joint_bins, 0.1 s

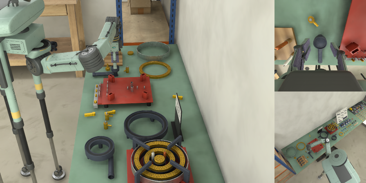R joints 25 106 -77 117 110 -93 80, 556 246 83, 0 0 -100, 26 -97 0, 64. Torso joints 619. Base. Camera 1028 -1371 1005, -17 81 -56, 98 20 -1

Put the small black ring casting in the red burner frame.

128 127 126 129 126 129 129 136 128 128 128 128
